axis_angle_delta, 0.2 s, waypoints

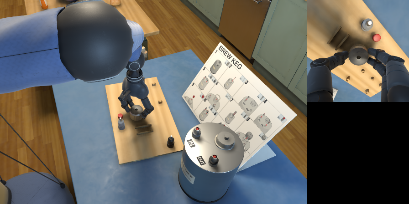R 719 29 53, 0 0 -100, -68 73 0, 51, tips 0 -37 177, 15 37 178, -15 37 178. Base. Camera 651 -658 845, 13 67 -73, 98 -19 0

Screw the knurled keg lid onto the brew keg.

position: 0.4 -0.5 3.5; rotation: 0.00 -0.08 1.00 2.5; gripper: 3.5; thumb: 0.0 1.9 -0.5; index: 0.0 -1.7 -0.4; middle: 0.0 -1.5 -0.3
base: 0.0 0.0 0.0
